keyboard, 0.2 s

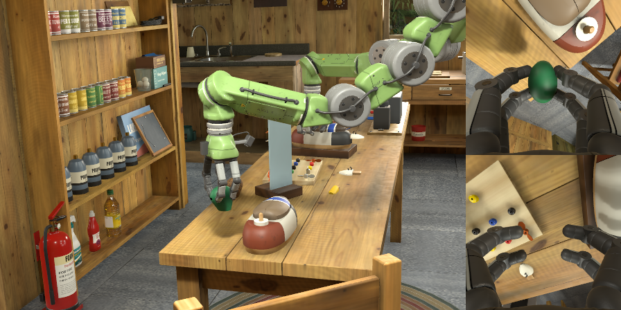R 271 467 2225, 0 100 0, 64 0 77, 47, tips 19 -32 130, 18 31 131, -18 32 130, -18 -32 130. L -45 442 1449, -1 100 0, 43 1 -90, 26, tips 19 20 146, 18 -23 146, -18 -22 146, -18 20 146. Base. Camera 1375, -1 23 97, 100 4 0

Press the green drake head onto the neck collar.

R> x1 L> d32 r32 s13 q16 x15
